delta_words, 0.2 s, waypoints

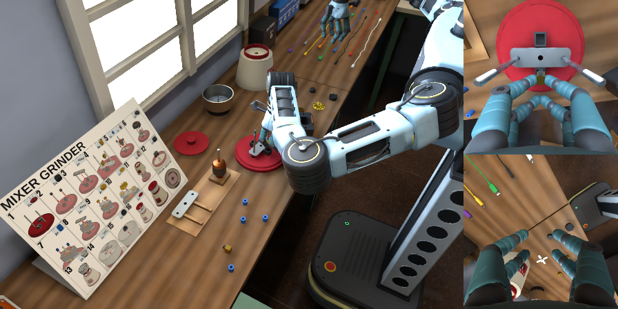R 382 613 1255, 0 100 0, 44 0 -90, 36, tips 19 -26 131, 19 26 131, -19 26 131, -19 -26 131. L 128 742 792, 0 100 0, 64 0 77, 7, tips 18 11 131, 19 -12 131, -19 -6 130, -19 6 130. Base. Camera 815, 0 70 71, 100 0 0

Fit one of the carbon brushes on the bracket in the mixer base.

R right 0 open 1t500500500i500500500m500500500r500500500 L down 7 near 1 tipaway 0 close 7t500491496i500515494m500510495r500490495 B500500500
